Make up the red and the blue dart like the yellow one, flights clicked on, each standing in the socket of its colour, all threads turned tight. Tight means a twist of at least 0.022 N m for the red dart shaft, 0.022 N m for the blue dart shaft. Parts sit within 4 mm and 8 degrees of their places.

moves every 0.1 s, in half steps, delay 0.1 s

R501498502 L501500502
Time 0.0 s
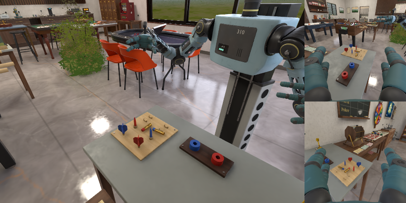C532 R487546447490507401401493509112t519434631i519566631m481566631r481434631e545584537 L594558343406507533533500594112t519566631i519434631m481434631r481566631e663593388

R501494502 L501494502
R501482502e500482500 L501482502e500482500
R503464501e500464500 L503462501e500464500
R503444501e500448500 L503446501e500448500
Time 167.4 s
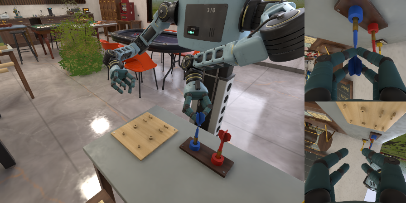C532 R471580407546536419576530557025t519479631i519521631m481521631r481479631e479561520 L540586360499560420600500499000t519509628i519495625m481490630r481509630e581518350

Lt500492496i500510495m500517491r500483491
Lt500476486i500531479m500534476r500466476
Lt500470479i500540467m500542464r500458463
Lt500479485i500529475m500540466r500460465
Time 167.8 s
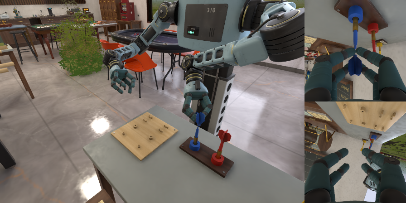C532 R471580407546536419576530557025t519479631i519521631m481521631r481479631e479561520 L540586360499560420600500499000t519509628i519493626m481490630r481509630e581518350

Lt500484490i500522484m500534475r500466474
L503498501503500501500t500490494i500514490m500528482r500472481
L503498501507500500500t500496498i500506496m500520489r500480489
L503498501514500500500t500502501i500498501m500511495r500489495
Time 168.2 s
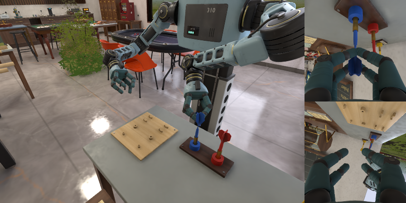C532 R471580407546536419576530557025t519479631i519521631m481521631r481479631e479561520 L540586360499561421600500499000t519507626i519497623m481491629r481508630e581518350

L503496501522500501500t500508504i500489505m500502499r500498499
L503496501529500501500t500508504i500488506m500501500r500499500
L503496501535500499500t500498500i500501500m500511495r500489495
L503496501536500501500t500481489i500525484m500529481r500471481
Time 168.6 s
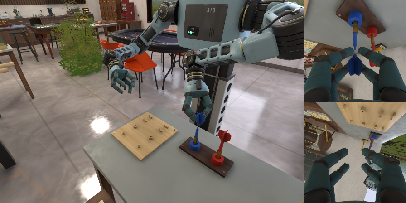C532 R471580407546536419576530557025t519479631i519521631m481521631r481479631e479561520 L540586360500571429600500499010t519514630i519488628m481489630r481510630e586516348

L503496501536500501500t500470479i500539467m500541465r500459464
L503496501530500502500t500477483i500532472m500541464r500459463
L500496500523500502500t500483489i500523482m500536473r500465472
L501498502514500500500t500489494i500516490m500529481r500471481
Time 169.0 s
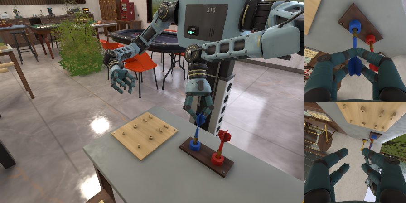C532 R471580407546536419576530557025t519479631i519521631m481521631r481479631e479561520 L540586361499583445600500499000t519506626i519497623m481491629r481508629e595514346

L501498502t500495498i500508496m500522488r500479488
Lt500501501i500500501m500513494r500487494
Lt500507503i500491504m500504498r500497498
Lt500508504i500488505m500501500r500499500
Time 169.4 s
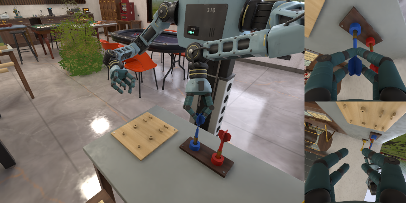C532 R471580407546536419576530557025t519479631i519521631m481521631r481479631e479561520 L540586361500586449600500499000t519508627i519496624m481491629r481509630e597514345

Lt500506503m500501500
Lt500489494i500514492m500521489r500479488
Lt500474483i500534475m500536473r500464472
Lt500471479i500539467m500542463r500459463
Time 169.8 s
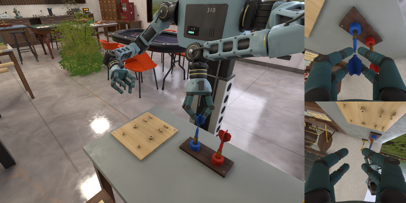C532 R471580407546536419576530557025t519479631i519521631m481521631r481479631e479561520 L540586361500586449600500499000t519508627i519494625m481491630r481509630e597514345

Lt500480487i500527478m500539468r500462468
Lt500486492i500520486m500533477r500468477
Lt500492496i500512493m500525484r500475484
Lt500498499i500504498m500517491r500483491
Lt500504502i500495502m500508496r500492496
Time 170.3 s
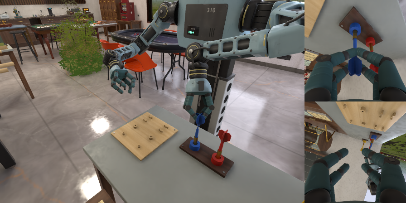C532 R471580407546536419576530557025t519479631i519521631m481521631r481479631e479561520 L540586361500586449600500499000t519507626i519497623m481491629r481509629e597514345

Lt500509504i500488505m500501500r500499500
Li500489505m500501500r500499500
Lt500498500i500501501m500509496r500490496
Lt500481491i500525486m500528483r500472483
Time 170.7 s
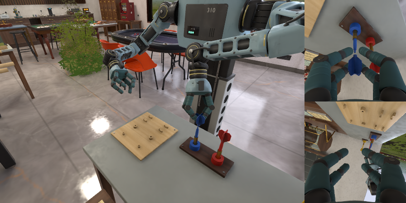C532 R471580407546536419576530557025t519479631i519521631m481521631r481479631e479561520 L540586361500586449600500499010t519514630i519488627m481490630r481510630e597514345

Lt500470480i500539469m500540466r500460466
Lt500476482i500533471m500541464r500459463
Lt500482488i500525480m500536471r500464471
Lt500488493i500517488m500530480r500470480
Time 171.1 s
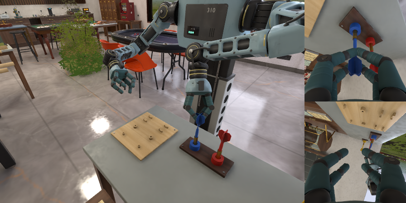C532 R471580407546536419576530557025t519479631i519521631m481521631r481479631e479561520 L540586361500586449600500499000t519506626i519497623m481491629r481508630e597514345

Lt500494497i500509494m500522487r500478487
Lt500500501i500501499m500514493r500486493
Lt500506503i500492504m500505498r500495498
Lt500508504i500488505m500501500r500499500
Lm500501500r500499500
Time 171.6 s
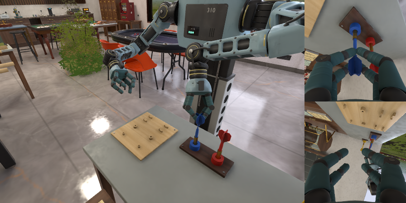C532 R471580407546536419576530557025t519479631i519521631m481521631r481479631e479561520 L540586361500586449600500499001t519510629i519493625m481490630r481509630e597514345

Lt500492496i500511495m500517491r500483491
Lt500476486i500532479m500534476r500466476
Lt500470479i500540467m500542464r500458463
Lt500479485i500529475m500540467r500461466
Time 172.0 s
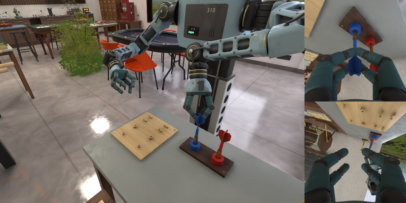C532 R471580407546536419576530557025t519479631i519521631m481521631r481479631e479561520 L540586361500586449600500499000t519506626i519497624m481491629r481508630e597514345

Lt500485490i500521484m500534475r500466475
Lt500490495i500514491m500527483r500473483
Lt500496498i500506496m500519489r500481489
Lt500502501i500497501m500510495r500490495
Lt500508504i500488505m500501500r500499500
Lt500508504m500501500r500499500
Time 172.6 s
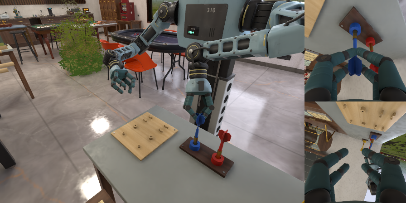C532 R471580407546536419576530557025t519479631i519521631m481521631r481479631e479561520 L540586361500586449600500499000t519508627i519496624m481491630r481509630e597514345

Lt500501501i500498502m500507497r500493497
Lt500483491i500522487m500526484r500474484
Lt500471481i500538471m500540468r500461468
Lt500474481i500535470m500541464r500459463
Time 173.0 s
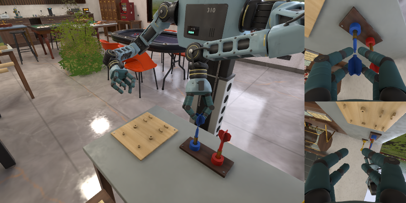C532 R471580407546536419576530557025t519479631i519521631m481521631r481479631e479561520 L540586361500586449600500499007t519513630i519489627m481490630r481509630e597514345

Lt500481488i500526480m500537471r500463471
Lt500487493i500518488m500530480r500470479
Lt500493496i500511493m500523486r500477486
Lt500499500i500502499m500515493r500485493
Lt500505503i500493504m500505498r500494498
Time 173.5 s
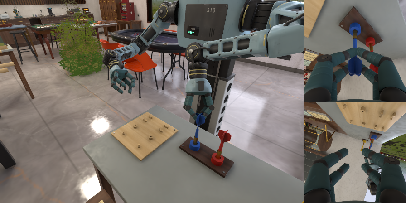C532 R471580407546536419576530557025t519479631i519521631m481521631r481479631e479561520 L540586361500586449600500499000t519507627i519497624m481491629r481508630e597514345

Lt500508504i500489505m500501500r500499500
Lr500499499
Lt500492496i500510495m500517491r500483491
Lt500476486i500531479m500534477r500466476
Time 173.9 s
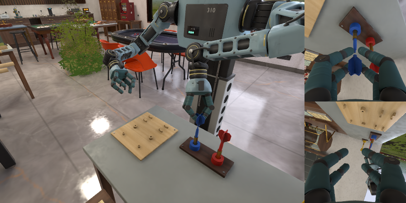C532 R471580407546536419576530557025t519479631i519521631m481521631r481479631e479561520 L540586361500586449600500499010t519514630i519488628m481490630r481510630e597514345

Lt500470479i500539467m500542464r500458464
Lt500479485i500529475m500540467r500461466
Lt500484490i500522484m500534475r500466475
Lt500490494i500514491m500527483r500473483
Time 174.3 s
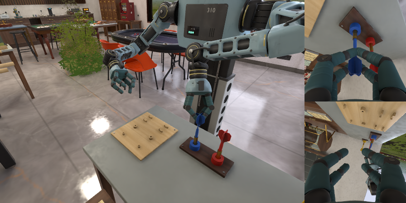C532 R471580407546536419576530557025t519479631i519521631m481521631r481479631e479561520 L540586361500586449600500499000t519506626i519497624m481491629r481508630e597514345

Lt500496498i500506497m500519490r500481490
Lt500502501i500497501m500510495r500490495
Lt500508504i500488505m500501500r500499500
Lm500501500r500499500
Lt500500501i500498501m500507497r500493497
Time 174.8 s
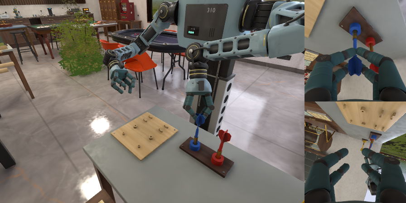C532 R471580407546536419576530557025t519479631i519521631m481521631r481479631e479561520 L540586361500586449600500499000t519509628i519495624m481490630r481509630e597514345

Lt500483491i500522487m500526484r500474484
Lt500471481i500538471m500540468r500461468
Lt500474482i500535471m500541464r500459464
Lt500481487i500527479m500537470r500463470
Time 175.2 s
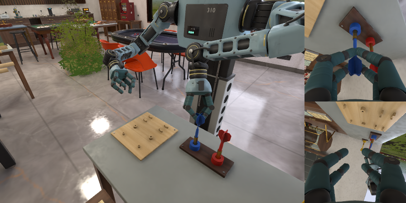C532 R471580407546536419576530557025t519479631i519521631m481521631r481479631e479561520 L540586361500586449600500499000t519506627i519496624m481491630r481509630e597514345

Lt500486492i500519487m500531479r500469478
Lt500492496i500511494m500524486r500476486
L503500501t500498499i500503499m500515492r500484492
L502504499503500501500t500504502i500494503m500506497r500493497
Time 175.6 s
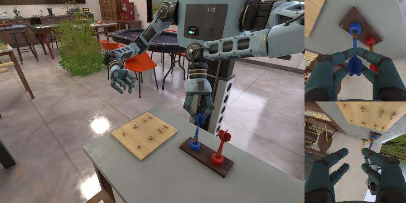C532 R471580407546536419576530557025t519479631i519521631m481521631r481479631e479561520 L540586361500586449600500499000t519507627i519497624m481491629r481509630e597514345

L502506499506500501500t500508503i500488505m500501500r500499500
L500510500m500501500
L501510502t500496499i500504499m500512495r500489495
L501512502t500480489i500527483m500530481r500471481
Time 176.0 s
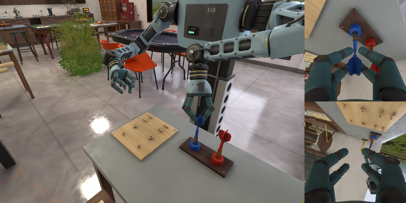C532 R471580407546536419576530557025t519479631i519521631m481521631r481479631e479561520 L540587361499587451600500499011t519514630i519487628m481489630r481510630e598514345

L501512502t500470479i500540466m500541464r500459463
L503514501t500477483i500532471m500541464r500459463
L503516501t500483489i500524481m500535473r500465473
L503516501t500489494i500517489m500529481r500471481
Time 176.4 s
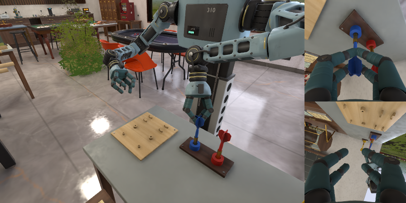C532 R471580407546536419576530557025t519479631i519521631m481521631r481479631e479560520 L540589361499587450600500499000t519506626i519497624m481491629r481508629e598515345

L502516499t500495497i500509495m500521488r500479488
Lt500501501i500501500m500513494r500487494
L503512498t500506503i500491504m500503499r500497499
L503512498504500500500t500508504i500488505m500500501r500499500
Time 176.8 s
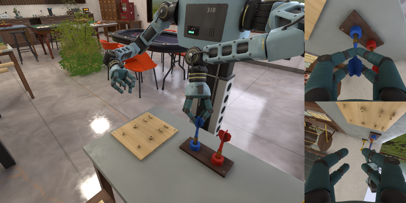C532 R471580407546536419576530557025t519479631i519521631m481521631r481479631e479561520 L539589361499586450600501499000t519508627i519496624m481491629r481508629e597516345

Li500490504m500501500r500499500
Lt500489494i500514492m500521489r500479489
Lt500474484i500534475m500537473r500464473
Lt500470480i500539467m500542464r500459464
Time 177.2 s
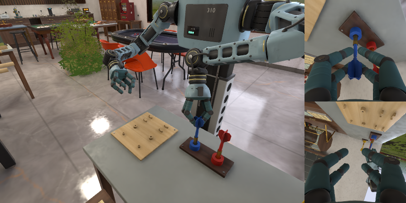C532 R471580407546536419576530557025t519479631i519521631m481521631r481479631e479561520 L539591361499587451600500499000t519508627i519494625m481490630r481509629e598516345

L503500501t500480487i500528477m500539468r500461468
Lt500485491i500521485m500533476r500467476
Lt500491495i500513492m500526484r500474484
Lt500497498i500505497m500518490r500482490
Lt500503502i500496502m500509496r500491496
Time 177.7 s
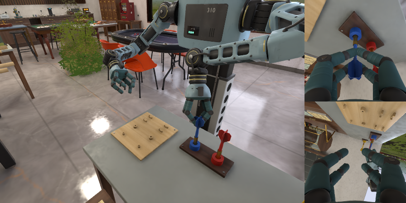C532 R471580407546536419576530557025t519479631i519521631m481521631r481479631e479561520 L540591361499587451600500499000t519507626i519497623m481491629r481509629e598516345

Lt500509504i500488505m500501500r500499500
Lm500501500r500499500
Lt500500501i500499501m500507497r500493497
Lt500482491i500523487m500526484r500474484
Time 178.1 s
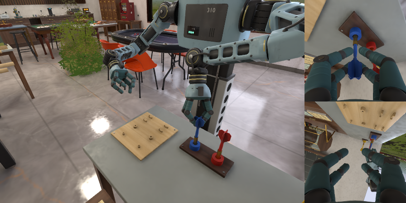C532 R471580407546536419576530557025t519479631i519521631m481521631r481479631e479561520 L540591361499587451600500499011t519515630i519488628m481490630r481510630e598516345

Lt500471481i500538471m500540468r500461468
Lt500474482i500535471m500541464r500459464
Lt500481488i500526480m500537471r500463471
Lt500487492i500518487m500530479r500470479
